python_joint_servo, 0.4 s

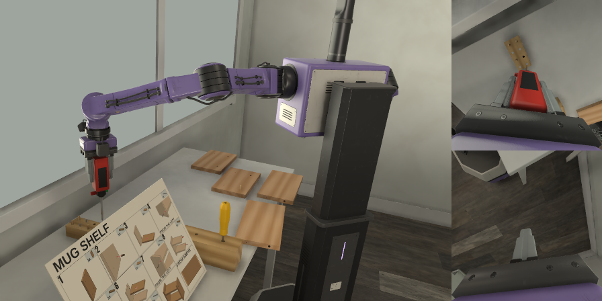R joints 48 45 122 90 27 110 -123, 530 -249 902, 0 0 -100, 82 57 0, 0. L joints 77 126 76 68 82 84 -71, 49 793 977, 0 0 -100, 26 -96 0, 46. Torso joints 845. Base. Camera -1038 844 1458, 87 -36 -34, -36 -93 7
right.servo_j([0.844, 0.780, 2.129, 1.575, 0.463, 1.913, -2.146])
right.gripper.move(0.000)
left.servo_j([1.352, 2.203, 1.332, 1.183, 1.438, 1.473, -1.244])
left.gripper.move(0.046)
torso.move(0.845)
base.move(0.000, 0.000, 0.000)

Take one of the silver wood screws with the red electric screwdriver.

right.servo_j([0.843, 0.781, 2.130, 1.575, 0.464, 1.911, -2.147])
left.servo_j([1.371, 2.202, 1.309, 1.197, 1.433, 1.445, -1.218])
left.gripper.move(0.036)
